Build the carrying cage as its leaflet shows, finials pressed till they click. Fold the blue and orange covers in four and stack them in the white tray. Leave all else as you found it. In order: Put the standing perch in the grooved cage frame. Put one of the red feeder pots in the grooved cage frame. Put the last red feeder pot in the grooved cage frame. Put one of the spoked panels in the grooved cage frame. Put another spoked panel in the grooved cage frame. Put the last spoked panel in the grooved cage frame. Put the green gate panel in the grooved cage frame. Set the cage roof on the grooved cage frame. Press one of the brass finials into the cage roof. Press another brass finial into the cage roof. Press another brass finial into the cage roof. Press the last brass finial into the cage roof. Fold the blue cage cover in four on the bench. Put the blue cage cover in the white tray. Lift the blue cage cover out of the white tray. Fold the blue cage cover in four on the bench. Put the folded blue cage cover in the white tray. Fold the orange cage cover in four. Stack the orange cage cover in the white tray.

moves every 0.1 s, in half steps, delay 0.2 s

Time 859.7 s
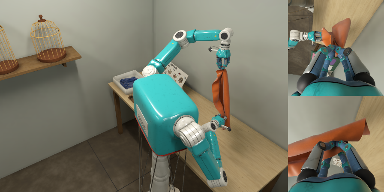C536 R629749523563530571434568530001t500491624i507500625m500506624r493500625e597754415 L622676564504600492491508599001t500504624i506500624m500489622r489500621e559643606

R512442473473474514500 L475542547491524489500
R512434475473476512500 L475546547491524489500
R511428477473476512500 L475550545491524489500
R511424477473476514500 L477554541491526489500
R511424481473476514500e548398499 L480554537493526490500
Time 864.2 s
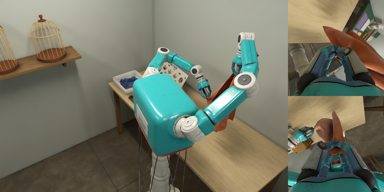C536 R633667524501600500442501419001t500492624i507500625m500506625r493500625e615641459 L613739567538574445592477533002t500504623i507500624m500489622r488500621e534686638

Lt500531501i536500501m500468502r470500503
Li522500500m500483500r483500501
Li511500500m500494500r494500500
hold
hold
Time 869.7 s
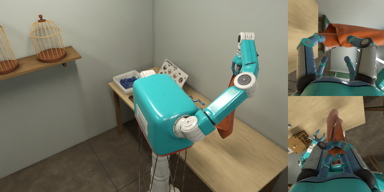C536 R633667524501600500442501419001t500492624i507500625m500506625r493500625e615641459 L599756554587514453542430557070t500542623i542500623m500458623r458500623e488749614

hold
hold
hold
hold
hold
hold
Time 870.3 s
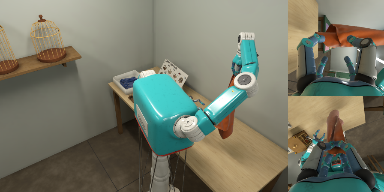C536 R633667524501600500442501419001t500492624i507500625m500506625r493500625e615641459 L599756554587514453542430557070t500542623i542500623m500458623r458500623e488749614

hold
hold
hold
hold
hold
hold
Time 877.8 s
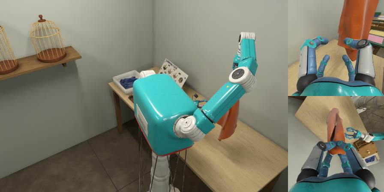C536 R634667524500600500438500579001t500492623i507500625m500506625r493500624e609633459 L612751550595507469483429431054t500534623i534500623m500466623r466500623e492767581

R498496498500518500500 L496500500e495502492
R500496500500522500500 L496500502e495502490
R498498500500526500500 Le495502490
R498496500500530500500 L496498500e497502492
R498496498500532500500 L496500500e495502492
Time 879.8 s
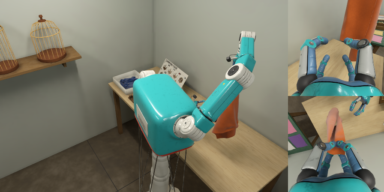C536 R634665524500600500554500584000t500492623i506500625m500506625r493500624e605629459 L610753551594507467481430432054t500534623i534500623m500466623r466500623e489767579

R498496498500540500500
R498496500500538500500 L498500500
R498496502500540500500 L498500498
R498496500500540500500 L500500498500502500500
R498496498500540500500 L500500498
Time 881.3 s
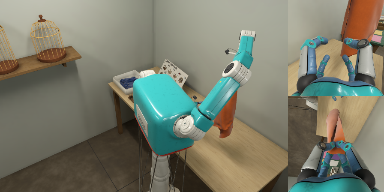C536 R634664524500600500600500501000t500493623i506500625m500506625r492500624e601627460 L610755550594507466481429432054t500534623i534500623m500466623r466500623e490766579

R498496500498510500500
R498498500500506500500
R498498500500504500500
hold
hold
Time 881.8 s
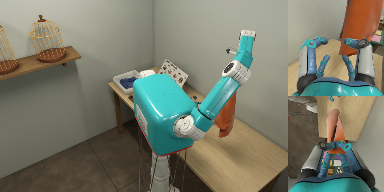C536 R634664524500600500600500491000t500493623i506500625m500506625r492500624e601626461 L610755550594507465480429432054t500534623i534500623m500466623r466500623e490766580

hold
hold
hold
hold
hold
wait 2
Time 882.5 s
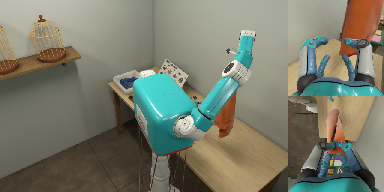C536 R634664524500600500600500491000t500493623i506500625m500506625r492500624e601626461 L610755550594507465480429432054t500534623i534500623m500466623r466500623e490766580

hold
hold
hold
hold
hold
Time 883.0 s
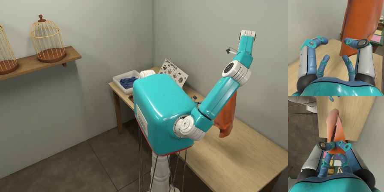C536 R634664524500600500600500491000t500493623i506500625m500506625r492500624e601626461 L610755550594507465480429432054t500534623i534500623m500466623r466500623e490766580

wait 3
Lt500499500i499500500m500501500r501500500
Lt500495500i495500500m500505500r505500500
hold
R500496500500498500500 L500496498t500495500i495500500m500505500r505500500
R502496500500496500500 Lt500498499i497500499m500503499r504500499
R502498500500496500500 L502496498500502500500t500491497i486500496m500513496r514500496
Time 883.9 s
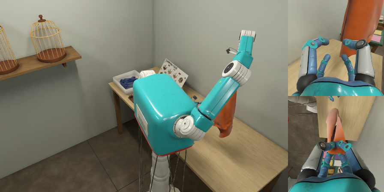C536 R634664524500600500600500491000t500493623i506500625m500506625r492500624e601627461 L610755550594507465480429432045t500529623i529500623m500471623r471500623e490766580

R502498502500494500500 Lt500496499i495500499m500505499r505500499
R502498504500492500500 L502496500500504498500t500491498i487500496m500512496r512500496
R502498502500492500500 Lt500504502i505500502m500495502r495500502
R504496502500490500500 L502496498500504500500r494500502
R506496502500488500500 L502496498500504500500
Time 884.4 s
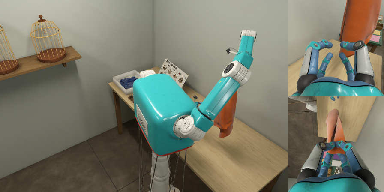C536 R635664525500600500600500498000t500493623i506500625m500506625r492500624e602628462 L611755550593506463478430433031t500523622i521500621m500479621r479500621e491766583

R506498504500488498500 L504494498500504500500
R506498506500486498500 L504494498500504500500
R506496506500486500500 L504494498500504500500
R506496504500486500500 L504494498500506500500
R506496504500486500500 L504494498
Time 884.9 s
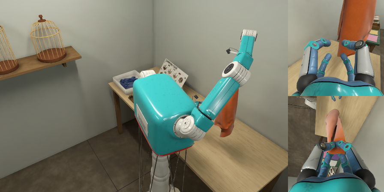C536 R637664526500600500600500509000t500493623i506500625m500506625r492500624e603630465 L612754549591506460476430433040t500527623i526500623m500473623r474500623e494765587

R506496502500488500500 L502496498500504498500
R504498502500490500500 L502496498500504498500
R502498502500490500500 L502494498500504500500
R502496504500492500500
R502496502500494500500 L500496498498502500500
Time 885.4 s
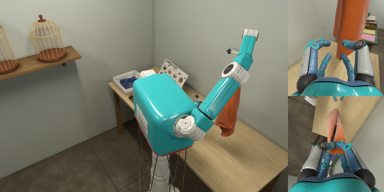C536 R639664527500600500598500520000t500493623i506500625m500506625r492500624e603632467 L613753549590506456472430434040t500527623i526500623m500473623r474500623e496764591

R502498500500494498500 L500496500
R502498500 L500496500500502498500
R500496500500496500500
hold
hold
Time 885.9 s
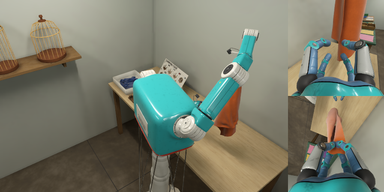C536 R640664528500600500597499525000t500493623i506500625m500506625r492500624e603633468 L614753549589505455471430435040t500527623i526500623m500473623r474500623e497763593

hold
hold
hold
hold
hold
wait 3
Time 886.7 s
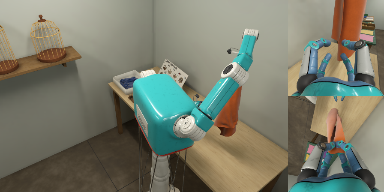C536 R640664528500600500597500525000t500493623i506500625m500506625r492500625e603633468 L614753549589505455471429435040t500527623i526500623m500473623r474500623e497763593

hold
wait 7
L500498500e507494518
Le512486537
Le513482541
Le512482537
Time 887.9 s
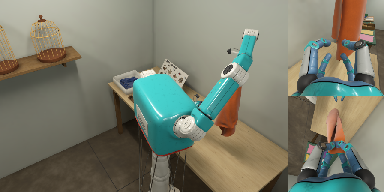C536 R640664528500600500597500525000t500493623i506500625m500506625r492500625e603633469 L614753549589505455471429435040t500527623i526500623m500473623r474500623e498762597

L498496498e512482533
Le512484529
Le510486525
hold
hold
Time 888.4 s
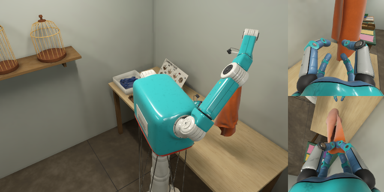C536 R640664528500600500597500525000t500493623i506500625m500506625r492500625e603633469 L614753549589505455471430435040t500527623i526500623m500473623r474500623e501757605

hold
L506498496
L515498491
L521496489
L521496487e519510481
L519498487500500498500e515510479
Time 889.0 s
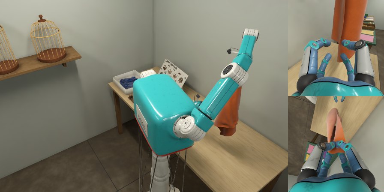C536 R639664528500600500597500525000t500493623i506500625m500506625r492500625e603633469 L616753548589505455471429435040t500527623i526500623m500473623r474500623e504758605

L517496489e515510483
Le511506491
L502496498
hold
L498498500
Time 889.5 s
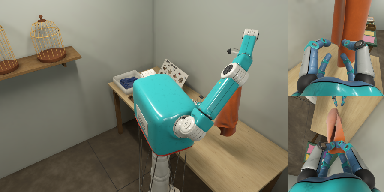C536 R640664528500600500597500525000t500493623i506500625m500506625r492500625e603633469 L620753545589504455470430435040t500527623i526500623m500473623r474500623e508760601

hold
hold
hold
hold
hold
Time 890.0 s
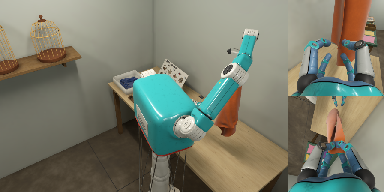C536 R640664528500600500597500525000t500493623i506500625m500506625r492500625e603633469 L620753545589504455470430435040t500527623i526500623m500473623r474500623e508760601

hold
Le497504492
Le493510482
Le492514473
L498498498e490514469
Le490514467
Le492512473
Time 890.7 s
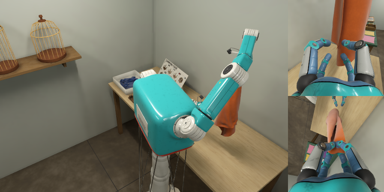C536 R640664528500600500597500525000t500493623i506500625m500506625r492500625e603633469 L620753545589504455470430435040t500527623i526500623m500473623r474500623e506762596

hold
hold
hold
hold
hold
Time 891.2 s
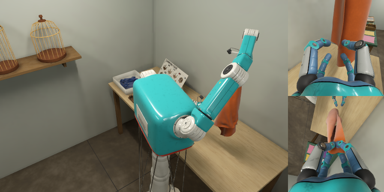C536 R640664528500600500597500525000t500493623i506500625m500506625r492500625e603633469 L620753545589504455470430435040t500527623i526500623m500473623r474500623e505764593

hold
hold
L508498495
L517498491
L521496489
L523496491
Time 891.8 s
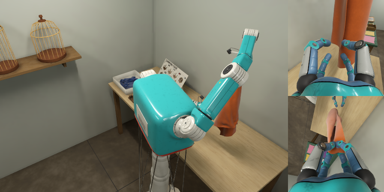C536 R639664528500600500597500525000t500493623i506500625m500506625r492500625e603633469 L622753544589504455470430435040t500527623i526500623m500473623r474500623e507764592

L523496491
L520496493
L522496493
L522496495
L512498497
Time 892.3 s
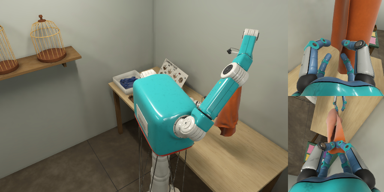C536 R640664528500600500597500525000t500493623i506500625m500506625r492500625e603633469 L629752542589504454470430435040t500527623i526500623m500473623r474500623e513765590

hold
hold
hold
hold
hold
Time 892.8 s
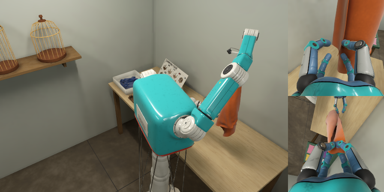C536 R639664528500600500597500525000t500493623i506500625m500506625r492500625e603633469 L630752542589504454470430435040t500527623i526500623m500473623r474500623e515765589

hold
hold
hold
hold
hold
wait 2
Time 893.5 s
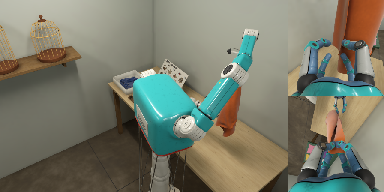C536 R640664528500600500597500525000t500493623i506500625m500506625r492500625e603633469 L630752542589504455470430435040t500527623i526500623m500473623r474500623e515765589

hold
hold
hold
hold
hold
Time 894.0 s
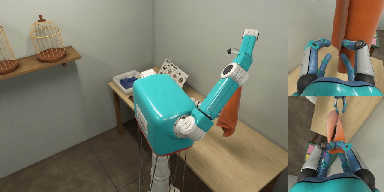C536 R640664528500600500597500525000t500493623i506500625m500506625r492500625e603633469 L630752542589504455470430435040t500527623i526500623m500473623r474500623e515765589

L505498488
L511498479
L515496477
L517496481
L523496485
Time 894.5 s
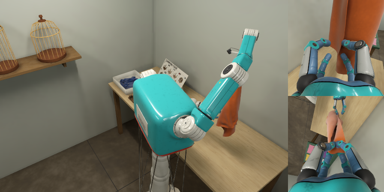C536 R640664528500600500597500525000t500493623i506500625m500506625r492500625e603633469 L633752539589504454470430435040t500527623i526500623m500473623r474500623e517765586

L527494492
L518496495
hold
hold
hold
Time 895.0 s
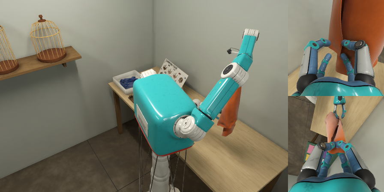C536 R640664528500600500597500525000t500493623i506500625m500506625r492500625e603633469 L638752537589504454470430435040t500527623i526500623m500473623r474500623e522765584

hold
hold
hold
hold
hold
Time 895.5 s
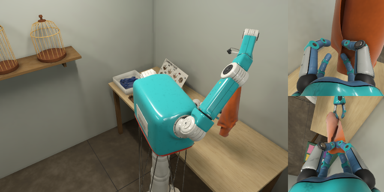C536 R640664528500600500597500525000t500493623i506500625m500506625r492500625e603633469 L638752537589504454470430435040t500527623i526500623m500473623r474500623e522765584

hold
hold
hold
hold
hold
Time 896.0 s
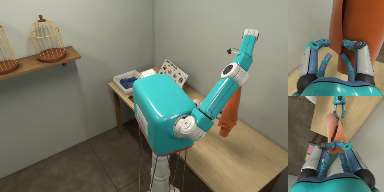C536 R640664528500600500597500525000t500493623i506500625m500506625r492500625e603633469 L638752537589504454470430435040t500527623i526500623m500473623r474500623e522765584

hold
hold
hold
hold
hold
